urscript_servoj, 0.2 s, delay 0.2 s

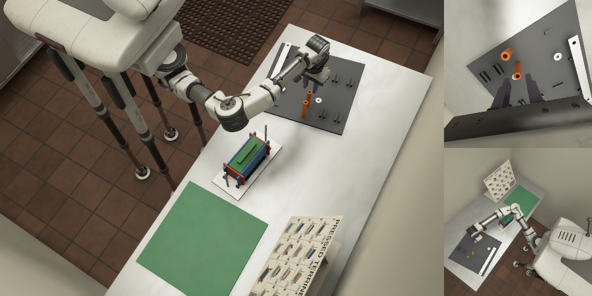R joints 23 109 -86 98 109 -91 -7, 688 240 142, 1 -1 -100, -99 13 -1, 30. Torso joints 626. Base. Camera 964 -615 1416, -30 33 -89, 85 53 -9
servoj([0.3979, 1.9027, -1.5018, 1.7103, 1.8995, -1.5946, -0.1145])
rq_move(185)
set_torso([0.626])
set_base([0.000, 0.000, 0.0000])

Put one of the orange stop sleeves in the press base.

servoj([0.4007, 1.8932, -1.5076, 1.7212, 1.8875, -1.5850, -0.1092])
